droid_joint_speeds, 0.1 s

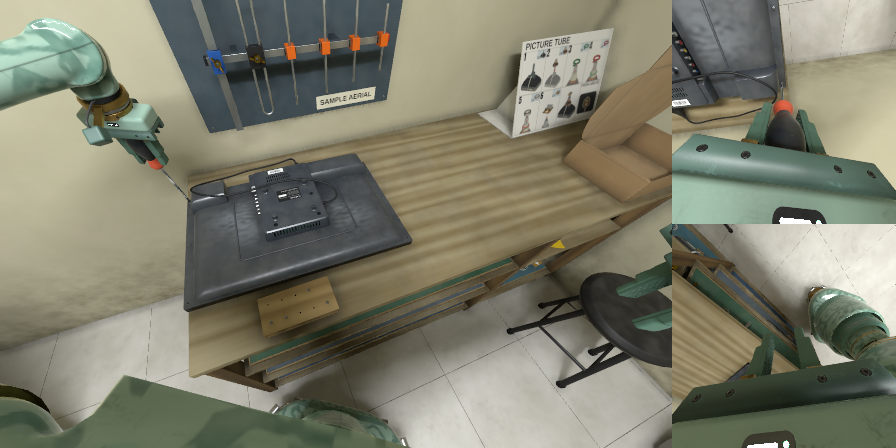R joints 95 81 -69 136 -124 125 101, 355 -328 968, -1 1 -100, -100 0 1, 30. L joints 111 71 -100 86 116 -101 -121, 537 500 921, 12 11 -99, -20 98 9, 35. Torso joints 238. Base. Head 11 53. Camera 183 15 1264, 59 12 -80, 20 -98 0

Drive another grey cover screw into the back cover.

[0.00, -0.01, 0.00, 0.00, 0.00, 0.01, 0.00, 0.73, 0.03, 0.01, -0.05, -0.05, 0.08, 0.07, 2.08, 1.00, 0.000, 0.000, 0.000, 0.00, 0.00, 0.00]
